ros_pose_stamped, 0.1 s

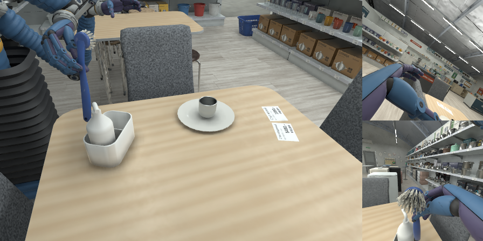R 505 -541 1022, 37 -63 -69, -67 -69 27, 7, tips 15 30 144, 24 52 142, 5 51 142, -10 46 138. L 674 11 1042, 40 -91 -10, -90 -38 -23, 116, tips 15 27 139, 23 -111 142, 6 -111 142, -11 -111 137. Camera 601 -1165 1282, 22 77 -60, 96 -27 1
right_pose: {position: {x: 0.5055, y: -0.5410, z: 1.0221}, orientation: {x: 0.870, y: -0.296, z: 0.299, w: 0.258}}
right_gripper: {position: 0.0069}
right_thumb: {thumb_x: 0.0151, thumb_y: 0.0295, thumb_z: 0.1442}
right_index: {index_x: 0.0238, index_y: 0.0519, index_z: 0.1422}
right_middle: {middle_x: 0.0054, middle_y: 0.0508, middle_z: 0.1417}
right_ring: {ring_x: -0.0105, ring_y: 0.0462, ring_z: 0.1378}
left_pose: {position: {x: 0.6737, y: 0.0114, z: 1.0420}, orientation: {x: 0.572, y: -0.472, z: 0.601, w: 0.299}}
left_gripper: {position: 0.1162}
left_thumb: {thumb_x: 0.0151, thumb_y: 0.0268, thumb_z: 0.1388}
left_index: {index_x: 0.0231, index_y: -0.1109, index_z: 0.1422}
left_middle: {middle_x: 0.0060, middle_y: -0.1108, middle_z: 0.1421}
left_ring: {ring_x: -0.0105, ring_y: -0.1115, ring_z: 0.1375}

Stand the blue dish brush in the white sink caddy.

right_pose: {position: {x: 0.5059, y: -0.5484, z: 1.0203}, orientation: {x: 0.869, y: -0.304, z: 0.313, w: 0.235}}
right_gripper: {position: 0.0000}
right_thumb: {thumb_x: 0.0187, thumb_y: 0.0453, thumb_z: 0.1432}
right_index: {index_x: 0.0208, index_y: 0.0389, index_z: 0.1362}
right_middle: {middle_x: 0.0054, middle_y: 0.0498, middle_z: 0.1417}
left_pose: {position: {x: 0.6741, y: 0.0113, z: 1.0417}, orientation: {x: 0.571, y: -0.472, z: 0.601, w: 0.299}}
